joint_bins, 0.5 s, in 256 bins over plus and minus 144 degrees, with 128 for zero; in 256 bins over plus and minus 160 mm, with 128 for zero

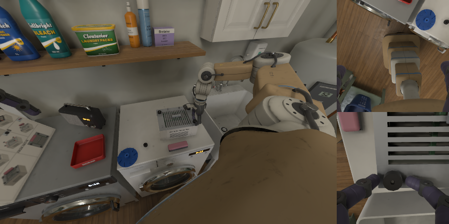R joints 98 80 -113 107 -75 -3 153, 281 -500 127, 0 0 -100, 80 -60 0, 34, tips 0 -26 146, 0 25 146. L joints 156 -10 -147 73 -31 80 -86, 398 95 486, 0 0 -100, 0 -100 0, 126, tips 0 75 146, 0 -74 147. Torso joints 624. Base. Head -45 44. Camera 74 -61 647, 51 -51 -70, -71 -71 0

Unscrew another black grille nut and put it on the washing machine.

128 128 128 128 128 128 127 43 128 130 128 128 124 128 128 128 128 128 128 128 128 255 128 128 128 128 128 128 128 128 128 128 128 128
